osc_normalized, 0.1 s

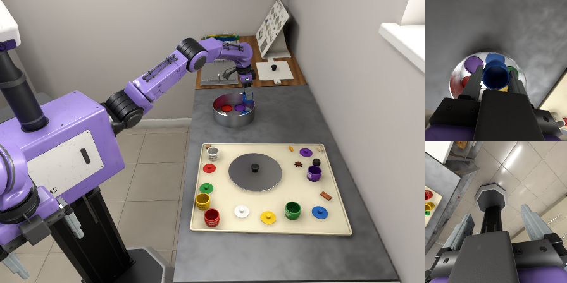R 401 -137 369, 0 0 -100, 0 -100 0, 94. L 116 852 120, 10 11 -99, 74 -67 0, 49. Base. Camera 840 -132 857, -54 54 -64, 74 67 -6

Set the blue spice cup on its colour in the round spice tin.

[0.000, 0.000, 0.000, 0.000, 0.000, 0.000, -1.00, -0.002, -0.002, -0.079, 0.000, 0.000, 0.000, 0.18, 0.000, 0.000, 0.000]
